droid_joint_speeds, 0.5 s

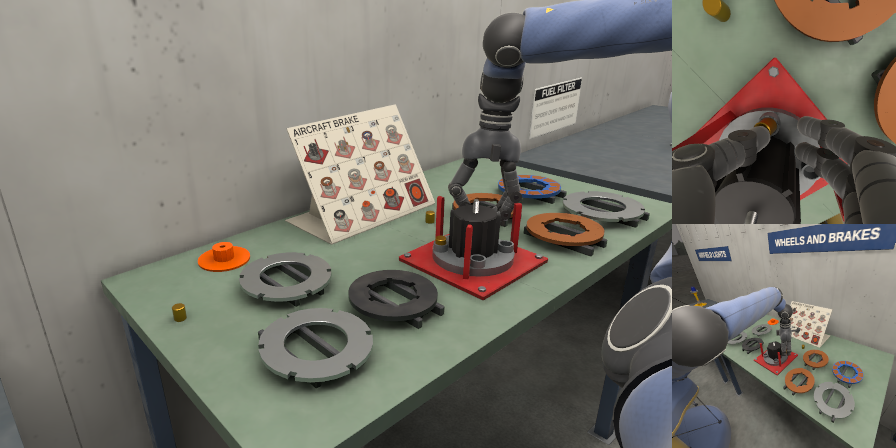R joints 34 134 -38 116 -73 36 -99, 331 -751 80, 6 7 -100, -96 -26 -8, 27, tips 0 -26 177, 15 23 178, -15 24 178. Torso joints 305. Base. Camera 244 291 513, 34 -85 -41, -94 -35 -4

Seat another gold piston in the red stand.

[0.02, 0.00, -0.03, 0.01, 0.01, -0.01, -0.01, 0.85, 0.000, 0.004, 0.001, 0.000, 0.000, 0.000, 0.000, 0.000, 0.000, 0.000, 0.000, 0.000, 0.000]
